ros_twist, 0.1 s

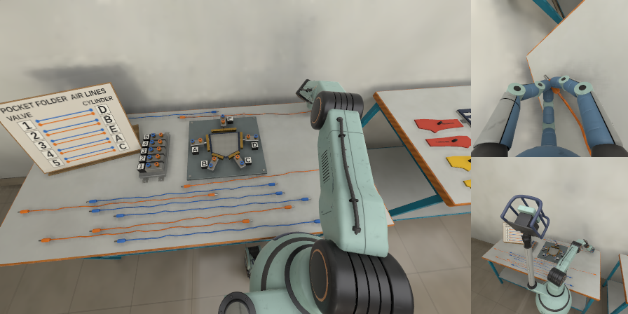R 726 -317 838, 32 -62 -71, -33 63 -70, 2, tips 0 -6 144, 10 4 145, -10 3 145. Base. Head -5 60. Camera 35 204 1551, 50 -4 -87, -9 -100 0

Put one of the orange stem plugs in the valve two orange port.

twist: {linear: {x: 0.000, y: 0.000, z: 0.000}, angular: {x: 0.00, y: 0.00, z: 0.00}}
gripper: {position: 0.000}
thumb: {thumb_x: 0.000, thumb_y: -0.027, thumb_z: 0.008}
index: {index_x: 0.040, index_y: 0.019, index_z: 0.009}
middle: {middle_x: -0.040, middle_y: 0.028, middle_z: 0.019}
cmd_vel: {linear: {x: 0.000, y: 0.000}, angular: {z: 0.00}}
head: {pan: 0.00, tilt: 0.00}
